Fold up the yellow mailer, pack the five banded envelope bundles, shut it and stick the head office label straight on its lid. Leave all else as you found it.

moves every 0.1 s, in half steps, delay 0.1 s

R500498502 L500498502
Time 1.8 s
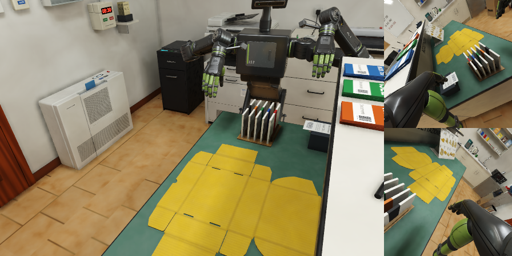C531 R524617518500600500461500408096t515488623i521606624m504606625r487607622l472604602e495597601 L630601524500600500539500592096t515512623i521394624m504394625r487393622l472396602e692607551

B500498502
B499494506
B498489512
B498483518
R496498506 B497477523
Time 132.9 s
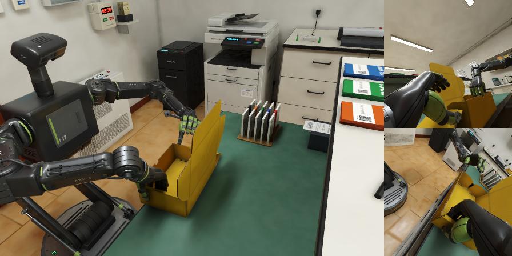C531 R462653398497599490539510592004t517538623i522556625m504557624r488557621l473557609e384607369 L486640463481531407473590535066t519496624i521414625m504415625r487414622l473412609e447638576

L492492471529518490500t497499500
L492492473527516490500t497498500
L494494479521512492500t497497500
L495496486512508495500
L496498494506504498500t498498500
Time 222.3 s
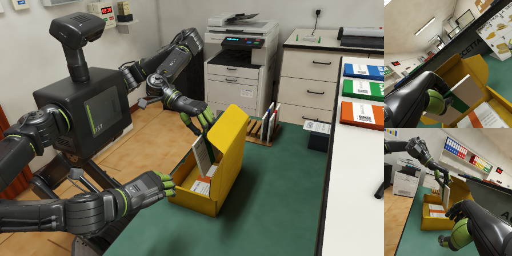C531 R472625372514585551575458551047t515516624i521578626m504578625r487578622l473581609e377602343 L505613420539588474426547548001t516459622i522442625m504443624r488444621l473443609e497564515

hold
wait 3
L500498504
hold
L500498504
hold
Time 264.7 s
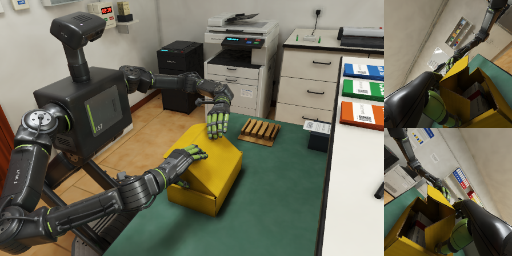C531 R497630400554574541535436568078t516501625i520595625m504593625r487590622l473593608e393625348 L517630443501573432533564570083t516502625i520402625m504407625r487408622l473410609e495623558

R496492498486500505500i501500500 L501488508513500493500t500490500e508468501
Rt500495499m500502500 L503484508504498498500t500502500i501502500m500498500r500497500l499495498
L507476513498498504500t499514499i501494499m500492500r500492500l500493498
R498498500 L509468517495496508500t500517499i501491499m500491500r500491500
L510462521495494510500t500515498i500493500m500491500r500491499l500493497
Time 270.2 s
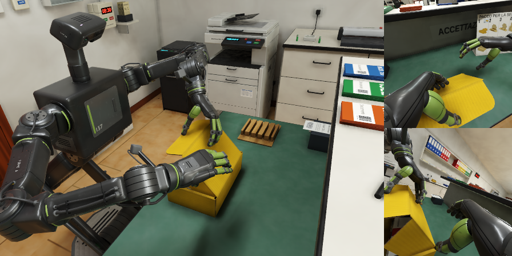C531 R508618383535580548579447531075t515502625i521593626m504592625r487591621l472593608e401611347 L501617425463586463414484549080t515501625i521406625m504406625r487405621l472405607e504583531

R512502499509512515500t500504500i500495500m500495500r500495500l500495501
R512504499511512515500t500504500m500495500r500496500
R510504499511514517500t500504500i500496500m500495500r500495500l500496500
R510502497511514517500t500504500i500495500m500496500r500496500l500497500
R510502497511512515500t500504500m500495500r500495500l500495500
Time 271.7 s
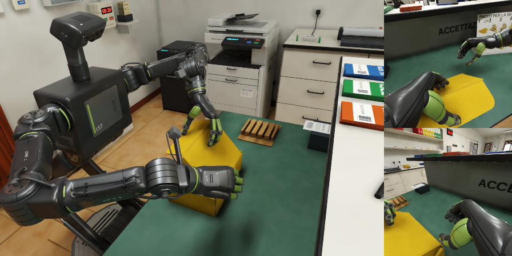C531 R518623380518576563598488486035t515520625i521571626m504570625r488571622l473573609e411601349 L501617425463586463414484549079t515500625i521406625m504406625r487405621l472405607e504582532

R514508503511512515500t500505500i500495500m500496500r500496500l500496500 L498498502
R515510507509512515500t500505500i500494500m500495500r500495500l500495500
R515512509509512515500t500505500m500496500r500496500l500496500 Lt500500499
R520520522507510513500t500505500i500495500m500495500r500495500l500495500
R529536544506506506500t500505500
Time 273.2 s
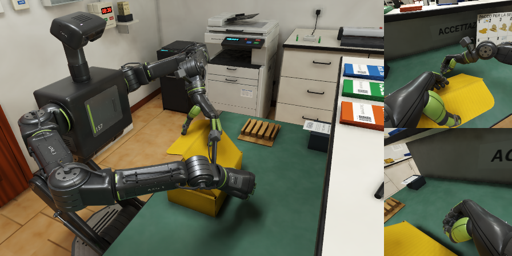C531 R534642401513571570596509473000t515543621i521554624m504555624r488558622l473561609e429605360 L501617425464586463414485549080t515501624i521406625m504406625r487405621l472405607e504582532

Rt500492503
R496498498
hold
R498496500
hold
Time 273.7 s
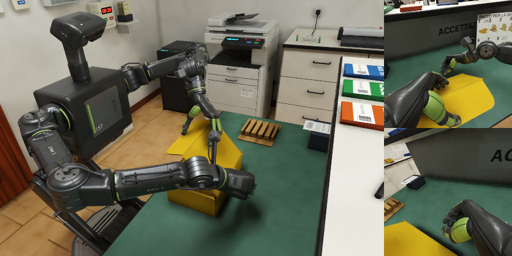C531 R534642400513571570596509473005t515536624i521557625m504557625r488558622l473561609e429605360 L501617425463586463414485549080t515501624i521406625m504406625r487405621l472405607e504582532

hold
R491512511500502500500
R485526519 Lt500498500r500502500l500501500
R481524517 Lt500493501i500503500m500502500
R481512513 L500500500500500502500t500486501i500507501m500504500r500504500l500503501
R487504507 L500500500502502504500t500492501i500504501m500503500r500502500
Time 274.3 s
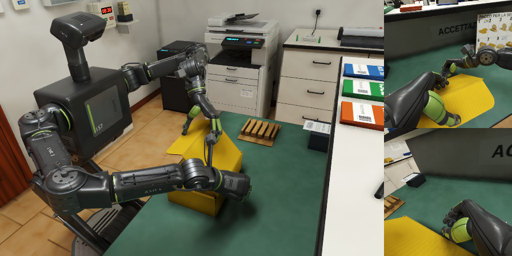C531 R531646403514571569595509472005t515536624i521557625m504557625r488558622l473561609e427606359 L501617425463585463414484549076t515498625i521407625m504407625r487406621l472406607e504582532

L500502500t500495500i500502500m500502500l500504502
L498506500498502496500t500497500i500501500m500502500r500502501
L496510500495502490500l500503501
Rt499498500 L494512504489500481500i500502500m500502500l500503501
Rt499497501 L492516505484500475500t499496500l500503500e498508522
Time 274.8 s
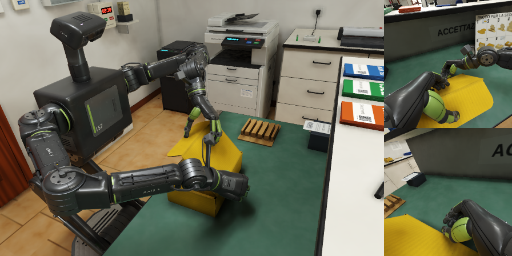C531 R530646404514571569595509472004t516538624i521557625m504557625r488558622l473561609e426606358 L501618425466586462415489551066t516492625i521411626m504411625r488408622l472411609e504583532

Rt498497501e502496500 L492518505482500471500m500502500e498510520
Rt498496501 L492518505482502471500t499496500i500501500
Rt498496501 L492516503480502470500i500502500m500502500l500501500
L494518504480502470500t499496500m500502500
Rt498495501 L496518504480502470500i500502500l500502500
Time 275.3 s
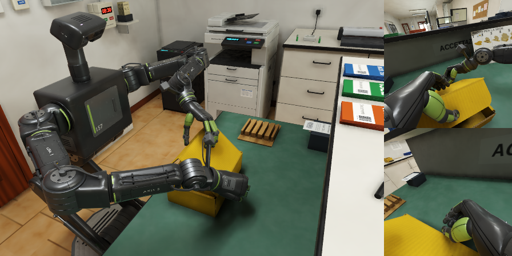C531 R530646404514571569595509472004t516538624i521557625m504557625r488558622l473561609e426605358 L500623425489585448417521551062t516490625i521414626m504413625r487408622l472414609e504588537

R498500502 L496518504482502471500t499496500m500502500
L498514502484502477500t499496499i500502499l500502500
Rt498495501 L498510500487502483500t499495499i500502499m500502500
hold
L500502500498500496500l500501500
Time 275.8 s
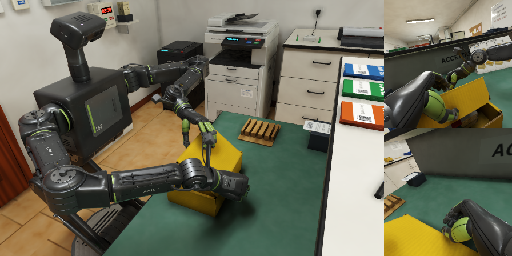C531 R530646404514571569595509472005t515537624i521557625m504557625r488558622l473561609e426605358 L499626425505578437424544549055t517487624i521417625m504416625r487409622l472416609e505598540

Le500496500
L500500500
hold
Rt498495500 Lt498494500i500504500m500504500l500504500
hold
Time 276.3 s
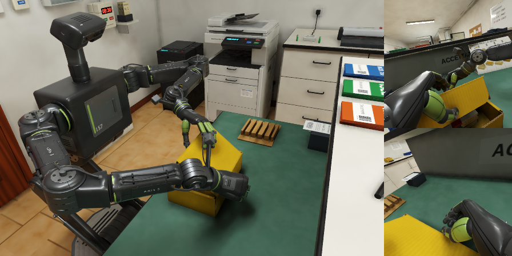C531 R530646404514571570595509472005t515537624i521557625m504557625r488558622l473561609e426605358 L500626425505578437425545549054t517486624i521417625m504416625r487409622l472417609e505598540

hold
Rt497494501
hold
Rt497493502 L500500500
L498506502496500494500
L494516504491500487500t498502500i500501500m500502500r500513500l500498500
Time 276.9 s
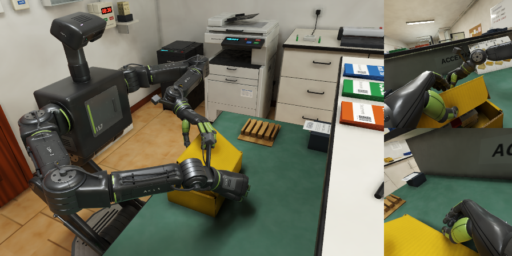C531 R530646404514571570595509472005t515537624i521557625m504557625r488558622l473561609e426605358 L499626425505578437425545549048t517483624i521421625m504420625r487409622l472421609e505598540

L489526507487500483500t497503500
L485532509487500481500
Rt498494501 L483532509491500485500t497501500m500502500
L485526507496500494500t498499500m500501500r500500499l500503500
L490514505507498509500t500498500m500501500r500500499l500501500e502494496
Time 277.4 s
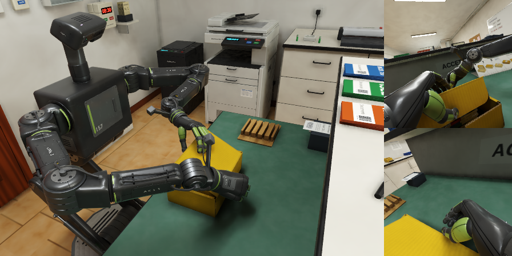C531 R530646404514571570595509472006t515536625i521557625m504557625r488558622l473561609e426605358 L497633427515570430432558544051t516487625i521422625m504421625r487419622l472419609e504609541

L490502505516496521500t500499500i500498500m500499500r500499500l500498500e505462486
L490496503520496526500l500498500
Rt498496500 L490496503522496528500t500499500i500498500m500500499l500497500
Rt498497500 L488498503524494526500r500501500
Rt498499500 L486498503524492522500i500499500m500500499l500498500
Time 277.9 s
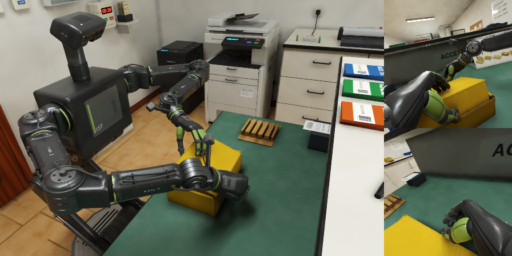C531 R530646404514571570595509472009t515533625i521557625m504557625r488558622l473561609e426605358 L494634428503581441422539549054t516488625i521420625m504418626r488415622l472418609e505602539

L486502503527490516500i500499500
Rt499500500 L484504501531490510500t500501500i500499500m500500501r500504500l500499500e502454448
Rt499501500 L482506501534488505500i500499500m500500501r500505500e501452440
R498500500500500498500 L482508501534488503500r499506500e497458436
Rt499501499 L484508499532490502500
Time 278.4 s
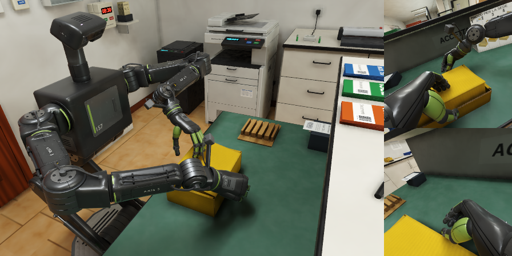C531 R530646404513571569595509472008t515534625i521557625m504557625r488558622l473561609e426605358 L490636429497593465414515548056t516488625i521419625m504416626r488414622l472416609e506590527

L484510499532490502500
Rt499500500 L486514501528494502500r500501500
Rt499500500 L490516503520498502500m499502500r501498500
L494514504512500501500m499503499
Rt500501500 L498510502
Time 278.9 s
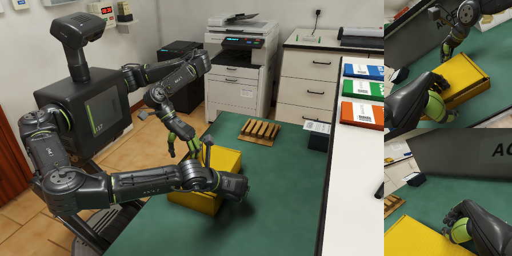C531 R530647404514570570596509472006t514535624i521557625m504557625r488558622l473561609e426605358 L487640430496599490410501544056t516489625i521418625m504416626r487418622l472416609e505584513

Rt501500500 Lr500499500
hold
Rt501500500
Lm500501501
R498496502 Lm501501501
R498486502e502488502 L498488502e500488500
R500470502e502472502 L498472502e500472500
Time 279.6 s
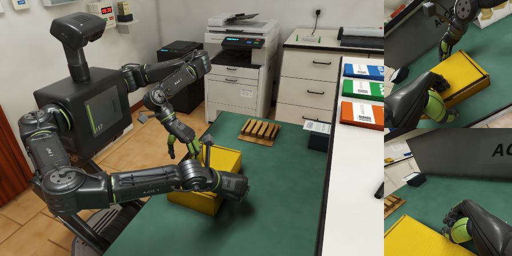C531 R530646404514570570596509472006t515536624i521557625m504557625r488558622l473561609e426605358 L487641430496600492410500545055t516489625i521418625m504418625r488416622l472416609e505584512

R500458502e502460502 L500458500i500499500m500499500l500499500e500460500
R498458502e502460502 L500458502t499500500e500460500
R498464502e502468502 L498466502e500466500
R498482502e504486502 L498480502
Re502496502 Lr500501500e500496500
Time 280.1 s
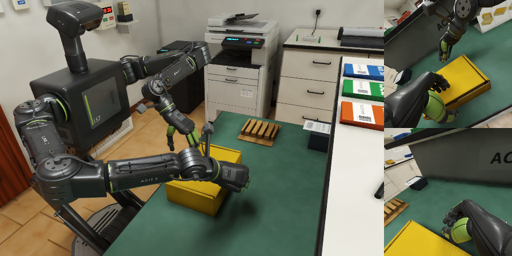C531 R530637404514570570596509472006t515536624i521557625m504557625r488558622l473561609e426596358 L487632430496600492410500544056t516489625i521418625m504418626r488416622l472415609e505574512

hold
hold
hold
R498496502
Lt499502500i500498501m500501499
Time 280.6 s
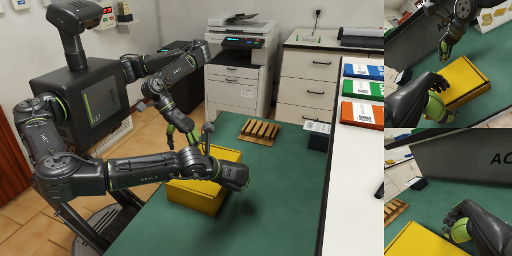C531 R530637404514570570596509472006t515536624i521557625m504557625r488558622l473561609e426595358 L487631430496600492410500545056t516489625i521418625m504418626r488417622l472415609e505574512

Lt499507501i498491502m500516492r500510497l501503500
Lt499516500i496484500m500529477r501532483l503522497
Lt500520499i495484499m501534463r502540464l506543480
Lt500516498i496486497m502522462r502530452l506541458
Lr501512466l502523456
Lm501503490r501502484l502503472
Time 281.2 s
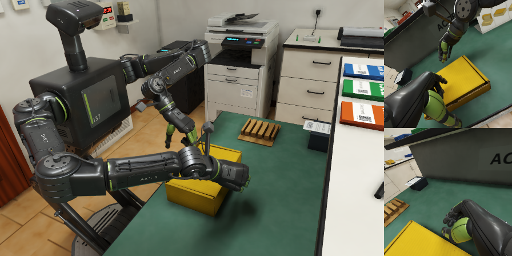C531 R530637404514570570596509472006t515536624i521557625m504557625r488558622l473561609e426595358 L487631430496600492410500544068t515509624i516398625m505454588r489458586l477458589e505574512

Lm500501494l501498490
Lt500499500i500501500r500500498l500499497
R502482500 L504496502498500496500r500500498
R506464498 L510492505497500492500t500497501i500502501r500499496l500500499
R502458494494492496500 L515488509493498485500i500502501
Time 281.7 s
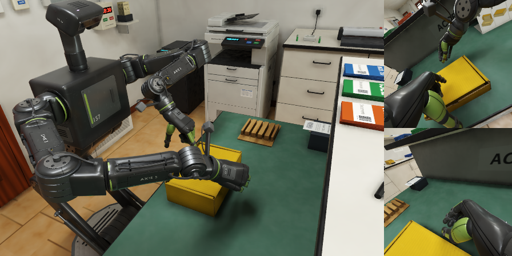C531 R530635403514570570596509472006t515536624i521557625m504557625r488558622l473561609e426595358 L487631430497600492410501545069t515511623i515396624m506457575r490460569l479461560e505574512

R491466489487482491500 L523486512491498481500t500496501i500505501
R483476485483476489500 L527484512492500477500t500494501i500508502r500500499
R481486486481474486500 L527484512492500475500t500498500i500502500
R479492488481474486500 L527484514492498477500t500496501i500504501
R479494488481474486500 L527484512492498477500t500487502i500514502m500500497r500500498l500500498
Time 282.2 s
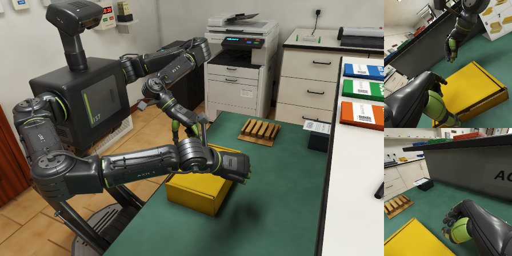C531 R528628400509577563599498488006t515536624i521557625m504557625r488558622l473561609e425594357 L494628433516598485412521543060t515505625i515402626m506457575r490460566l479461560e505572516

R477494488481474486500 L527484512492500477500t500496500i500504500m500499500r499500500l501500500e499492516
R477494490483474487500 L527484514492500477500r500500501
R475496492483474487500 L529486514492498477500t500503498i500496498r500500501l500500501
R473498492483474487500 L533486515490498475500t500499499i500501499
R472500494483474485500 L537488515490500477500t500497500i500504500
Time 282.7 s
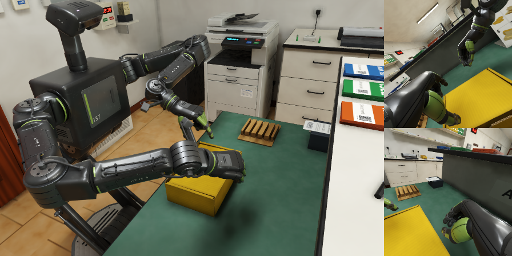C531 R522628396506586550598485514006t515536624i521557625m504557625r488558622l473561609e421596355 L503623436536591478419542540053t515500625i515407626m506456574r490460566l479461560e505571520

R472502496485474485500e481504490 L541488517492500477500t500495500i500505500
R470504498485474483500e481508490 L549490520492498477500t500495500i500505500e502506532
R468506500485474483500 L554490522492498479500t500496500i500505500e501506538
R466508501487474483500 L568494527493500481500t500495500i500504500e498510552
R464510503489472483500 L584502533495500486500i500505500e495516564
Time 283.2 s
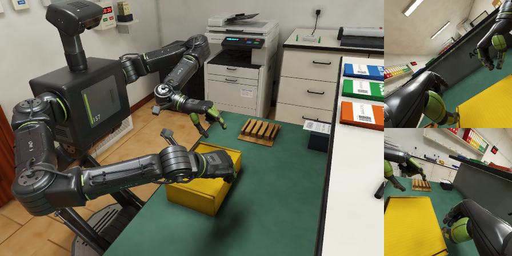C531 R514629394510592538588474540006t515536624i521557625m504557625r488558622l473561609e416599352 L517620440555578471430562535044t515494624i515414625m506456575r490460566l478461560e505573529

R466508501487472483500 L592504535495500490500t500496500e491516562
R466508503487474483500 L591506537495500492500t500499500i500502500e490518557
R464510501487474483500 L590506535496500494500t501489499i501511499m500500498r500500499l500500499e490518551
R464510501489472483500 L590506535496500494500t500496500i500503500m500501500r500501500l501500500e491518541
R470508502491476485500 L592506535496500494500t500496500r500500501e491516535
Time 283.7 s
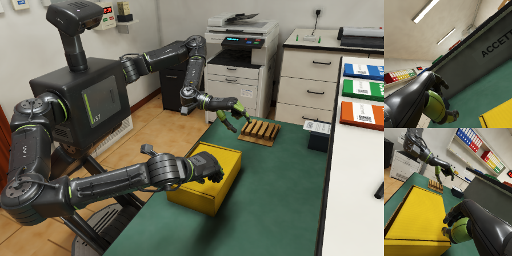C531 R505632394516594530569467565006t515536624i521557625m504557625r488558622l473561609e409603350 L542621449562571469436570532035t515488624i515421625m506456574r490460566l478461560e502578545

R478506500493484489500 L592506535496500494500i499498500m500500501r500500501e494520524
R486502501494490496500 L590506535494500494500t500498500i500504500r500499500e497520516
R494498502498496498500 L592506535494500494500t500499500i500501500e499518508
L592506535496500494500t500494500i500506500m500500499r500500499
L592504535497500492500t500499500i500501500m501500500
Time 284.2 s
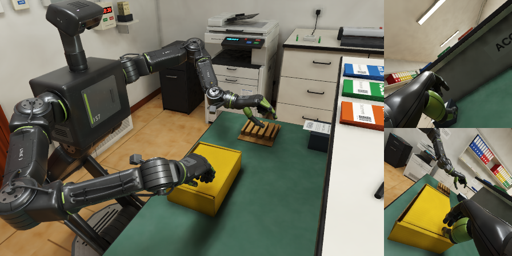C531 R500634393521594527556466575006t515536624i521557625m504557625r488558622l473561609e406605349 L568624459566567466440575530028t515484624i515425625m506456574r490460566l479461560e500582552

L590506535497500492500t500495499i500505499
L588508535494500494500t500499500i500501500m500500501e507530487
L579514542494500494500t500495499i500505499m499500500e507534488
Re500498500 L564526555495500492500t500501501i500499501e502542496
L545538564495498492500t500497500i500503500e498546504
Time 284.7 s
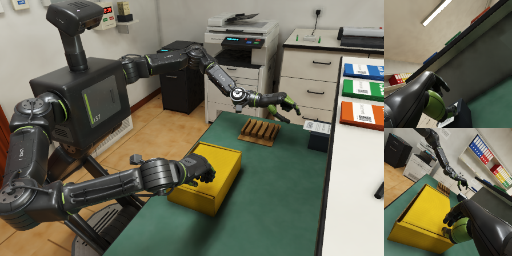C531 R500634393521594527556466575006t515536624i521557625m504557625r488558622l473561609e406605349 L593627470570561464445579528021t515479624i515429625m506457574r490460566l479461560e502590550

L529546568495498492500t500497501i500503501e493548512
L517540560497500492500t500495500e491536511
L509530543498500494500t500499500i500501500
L504512522498500496500t501490498i501510498m500500499r500500499l500500499
L499504508t500498499i500503499m501500500r500500501l499500500
